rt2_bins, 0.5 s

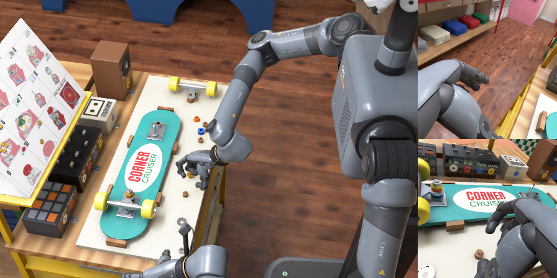R 507 -38 107, 22 25 -94, 71 -70 -2, 24, tips 17 19 108, 26 74 109, 6 44 75, -13 40 67. L 589 289 166, 38 -61 -69, -76 -64 14, 96, tips 17 13 122, 29 -106 123, 6 -107 125, -18 -107 121. Camera 410 937 1313, 3 -69 -72, -100 -6 1

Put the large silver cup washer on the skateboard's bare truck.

0 141 185 78 105 152 144 191 128 128 128 128 128 128 128 128 128 128 128 128 128 128 128 128 128 128 0 128 128 128 128 128 128 128 128 128 128 128 128
